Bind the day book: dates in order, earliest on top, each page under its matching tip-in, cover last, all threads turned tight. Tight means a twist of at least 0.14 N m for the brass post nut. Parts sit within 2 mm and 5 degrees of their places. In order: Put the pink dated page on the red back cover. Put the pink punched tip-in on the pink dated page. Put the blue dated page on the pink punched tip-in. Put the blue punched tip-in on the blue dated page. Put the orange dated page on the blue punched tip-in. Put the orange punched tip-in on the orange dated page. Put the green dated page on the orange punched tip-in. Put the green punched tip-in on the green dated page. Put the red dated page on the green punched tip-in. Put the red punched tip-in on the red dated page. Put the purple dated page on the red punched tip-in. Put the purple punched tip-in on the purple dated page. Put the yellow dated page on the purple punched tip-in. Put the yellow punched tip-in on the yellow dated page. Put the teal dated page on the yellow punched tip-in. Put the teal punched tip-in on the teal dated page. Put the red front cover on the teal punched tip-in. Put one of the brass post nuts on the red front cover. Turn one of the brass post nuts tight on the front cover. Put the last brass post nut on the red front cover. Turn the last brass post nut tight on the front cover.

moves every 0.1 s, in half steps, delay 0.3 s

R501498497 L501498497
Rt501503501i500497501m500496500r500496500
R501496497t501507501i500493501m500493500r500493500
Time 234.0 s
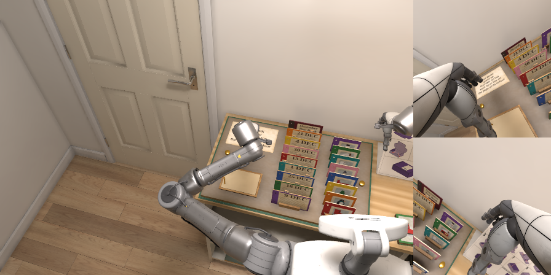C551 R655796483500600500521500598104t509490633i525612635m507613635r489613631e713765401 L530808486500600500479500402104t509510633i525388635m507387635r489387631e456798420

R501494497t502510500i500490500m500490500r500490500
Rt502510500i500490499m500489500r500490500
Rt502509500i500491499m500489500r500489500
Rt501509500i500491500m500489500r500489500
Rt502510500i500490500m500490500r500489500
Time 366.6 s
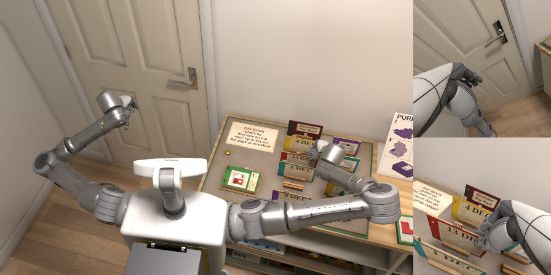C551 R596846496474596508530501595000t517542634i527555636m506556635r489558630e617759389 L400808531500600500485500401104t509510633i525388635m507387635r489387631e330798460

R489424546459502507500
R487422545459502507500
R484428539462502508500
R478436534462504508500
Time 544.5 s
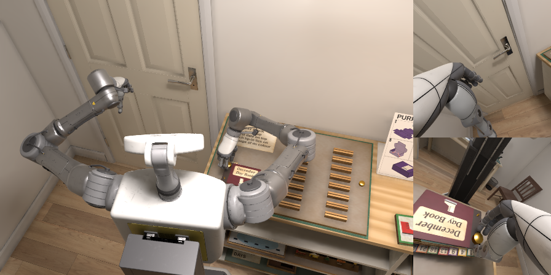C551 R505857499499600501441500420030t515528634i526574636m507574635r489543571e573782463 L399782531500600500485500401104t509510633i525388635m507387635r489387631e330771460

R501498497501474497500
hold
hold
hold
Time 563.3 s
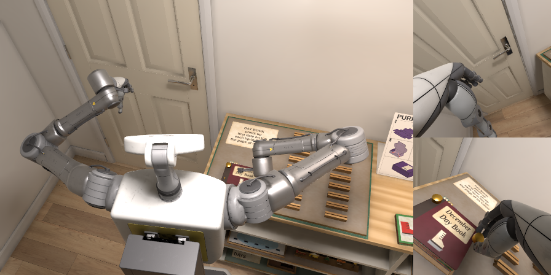C551 R535852480500600500516500599018t516533634i526568635m506567636r489547560e603753441 L400782531500600500485500401104t509510633i525388635m507387635r489387631e330771460

R398498501500480500500t498509498
R418502501500476500500t498508498i500495499
R456512499501480502500t498508497r500499500
R488518497501486502500t498508498
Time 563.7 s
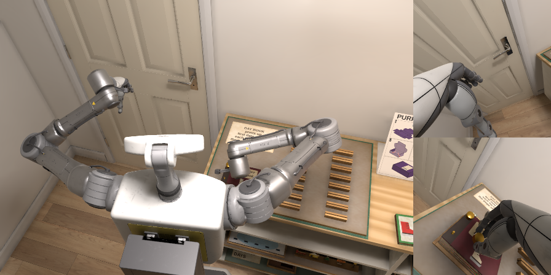C551 R511852481500600500510500600018t516533634i526568635m506567636r489547560e587762458 L399782531500600500485500401104t509510633i525388635m507387635r489387631e330772460

R503514497t497506498
Rt497505498i499496499m500499499r500500501
Rt497506498r500500502
Rt498506498r500499502
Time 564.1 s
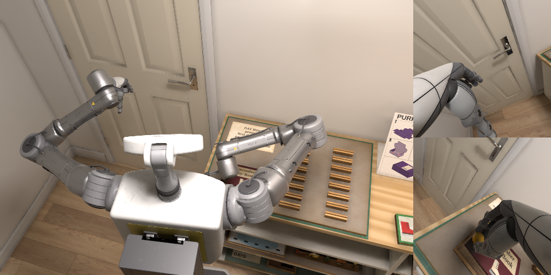C551 R500854482500600500496500600018t516534634i527568636m506567636r489546560e579765464 L399782531500600500485500401104t509510633i525388635m507387635r489387631e330772460

Rt498506498
Rt497506499
R506500498t497506499
Rt497506499
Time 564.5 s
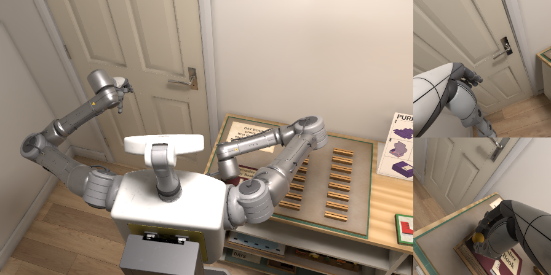C551 R500855481500600500495500600018t516533634i526568636m506567635r489546562e579765464 L399782531500600500485500401104t509510633i525388635m507387635r489387631e330772460

Rt498506498i499496499
Rt498506498
Rt498506498
Rt497506499
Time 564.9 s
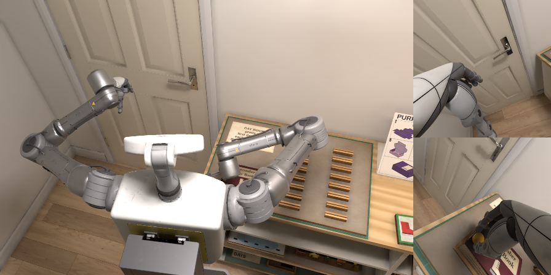C551 R500855481500600500495500600018t516533634i526568636m506567635r489545563e580765463 L399782531500600500485500401104t509510633i525388635m507387635r489387631e330772460

R501500497t497506499
R503502497t497506499
R503504497t498506498
Rt498506498
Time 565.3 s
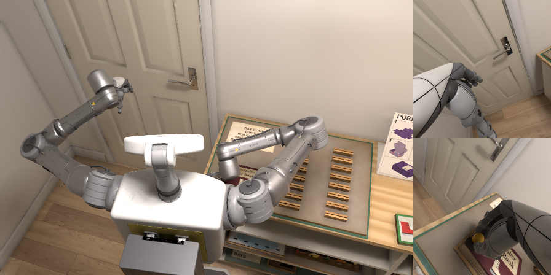C551 R500855481500600500495500600018t516533634i526568636m506567635r489545563e580765463 L399782531500600500485500401104t509510633i525388635m507387635r489387631e330772460

Rt498506498
Rt497506499
Rt497506499
Rt498506499
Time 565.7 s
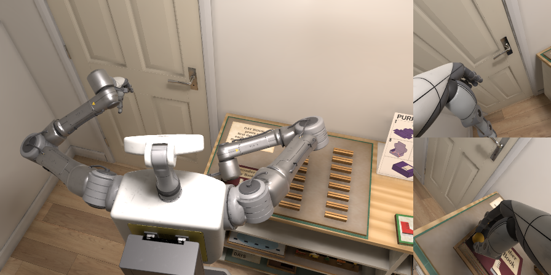C551 R501856481500600500495500600018t516533634i526568636m506567635r489545563e580766463 L399782531500600500485500401104t509510633i525388635m507387635r489387631e330772460

Rt498506498
R501500497t498506498
R501502497t498506498
R501506497t498506499
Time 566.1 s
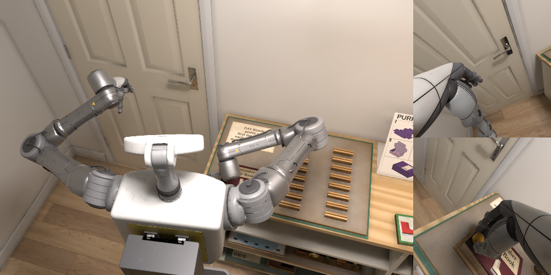C551 R501856481500600500495500600019t516533635i526568636m506567635r489545563e580766463 L399782531500600500485500401104t509510633i525388635m507387635r489387631e330772460

R501506497t498506499
R501504497t498506499
Rt498506498
R501500497t498506498
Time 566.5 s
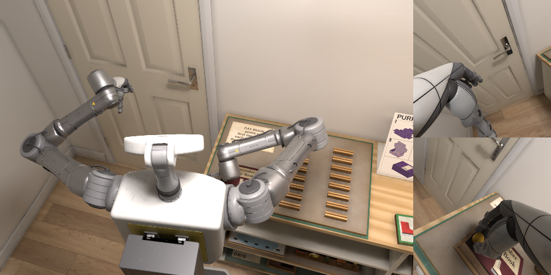C551 R501857481500600500495500600018t516533634i526568636m506567635r489545563e580766463 L399782531500600500485500401104t509510633i525388635m507387635r489387631e330772460

Rt498506498
Rt498506498
R501498497500512500500t498506499
R501498497500528500500t498506499
R499500498500558500500t498506499
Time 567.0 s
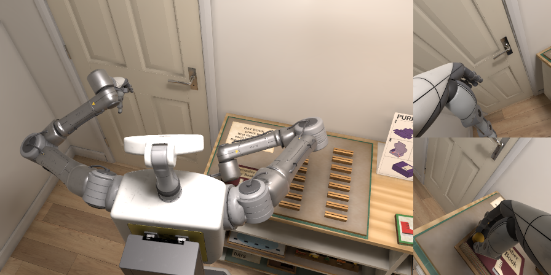C551 R501857481500600500495500600018t516533634i526568636m506567635r489545563e580767463 L399782531500600500485500401104t509510633i525388635m507387635r489387631e330772460

R499500498500592500500t498506498e440566522
R499500498500612500500t498507498i499495499e407540542
R499500498499618498500t498508498m500498500e387496560
R499500498499618498500t498509497r500501499e391466560
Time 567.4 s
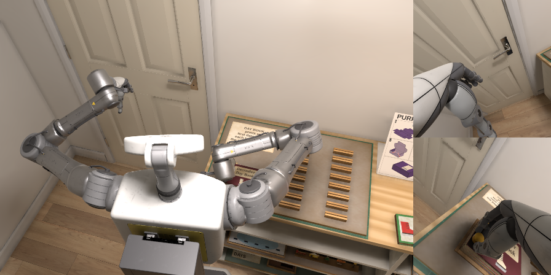C551 R500857481499600500524500597018t516533635i526568636m506567635r489545563e576772464 L399782531500600500485500401104t509510633i525388635m507387635r489387631e330772460

R499500498499618498500t498509497e404454550
R500498500499618498500t498509497m500498499r500501498e419448540
R502498499499620498500t497508498i498494498e446458526
R503498501500620500500t497508498e487492506
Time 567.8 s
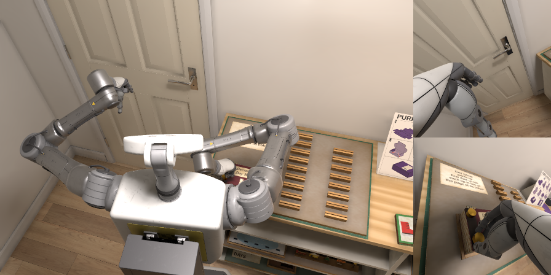C551 R500857481499600500588501547018t516534634i526568636m507567636r489546562e557774474 L399782531500600500485500401104t509510633i525388635m507387635r489387631e330772460

R501498502500618500500t497508498
R503498501499618503500t497508498
R502498499499618503500t497508498
R503500501501618502500t497508497
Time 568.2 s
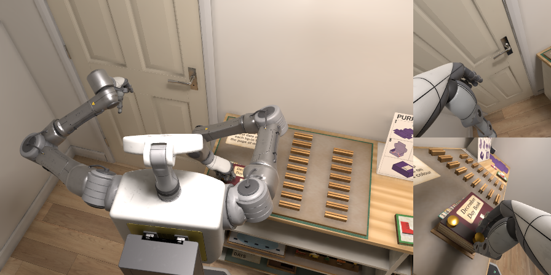C551 R500857481500600501593500464018t516533634i526568636m506567635r489546561e546767479 L399782531500600500485500401104t509510633i525388635m507387635r489387631e330771460

R503500501501618502500t497509497
R504498498501620502500t497508497
R504498498501618502500t497508498e581542441
R504498498501618502500t497509498
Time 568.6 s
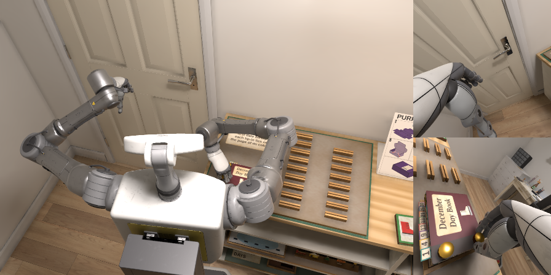C551 R500858482501600500535500406018t516533634i525568636m506567635r489546561e556776474 L399782531500600500485500401104t509510633i525388635m507387635r489387631e330771460

R504498498502618504500t497509498
R504498498502618504500t497509498
R506498498501618502500t497509498
R506500498503620501500t497509497
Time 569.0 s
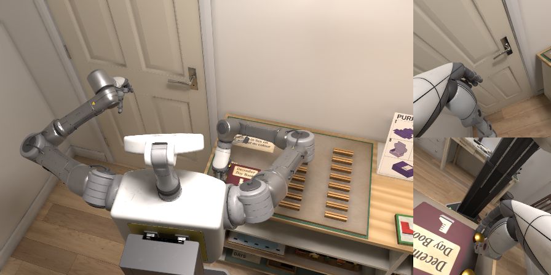C551 R500858482501600500463500407018t516533634i525568636m506567635r489546561e572784463 L399782531500600500485500401104t509510633i525388635m507387635r489387631e330771460

R504500498503618501500t496508497
R503498497502584504500t496508498
R503496497502538506500t496507498
Rt496508498
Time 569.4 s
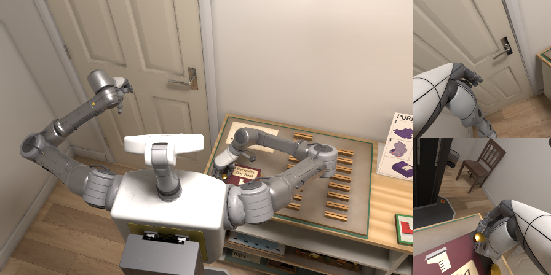C551 R500858482502600500406501467018t516534634i525568636m506568635r489546561e589786447 L399782531500600500485500401104t509510633i525388635m507387635r489387631e330771460

Rt496508498m500497499
R501498497502500499500t497507498i499494498
Rt498503499i500497499m500499499
Rt500499500i500501500m500501500
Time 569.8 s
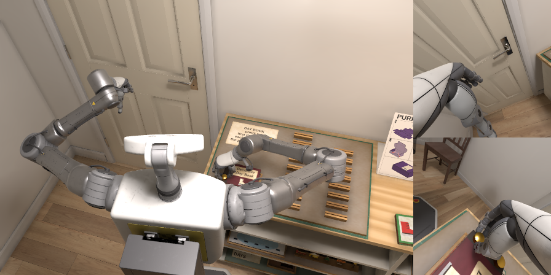C551 R501858482500600500400500504018t516534634i525568636m507568635r489546561e595784441 L399782531500600500485500401104t509510633i525388635m507387635r489387631e330772460

R502498499500500500500
Rt500499500m500501500
Rt500499500i500501500m500501500
Rt500498500i500502500m500502500
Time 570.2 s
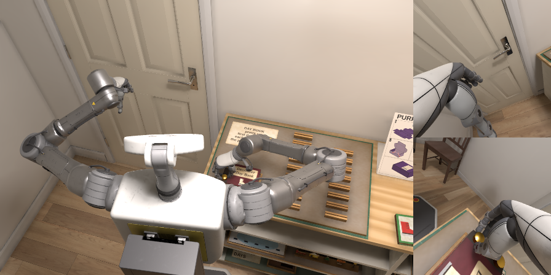C551 R501858482500600500400500504020t516533634i526569636m507568635r489546561e595784441 L399782531500600500485500401104t509510633i525388635m507387635r489387631e330771460

Rt499496500i499504500m500504500
hold
Ri500502500r500498504
Rr500497507
R499498498500490500500i501499500r500497507
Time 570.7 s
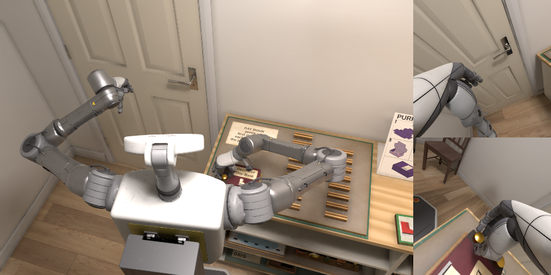C551 R501857482500600500400500504027t515530634i525573636m507572635r489546561e595784441 L399782531500600500485500401104t509510633i525388635m507387635r489387631e330771460

R499496498500472500500r500499506
R499496498500442500500r500500504
R499498498500410500500
R496498500500390500500
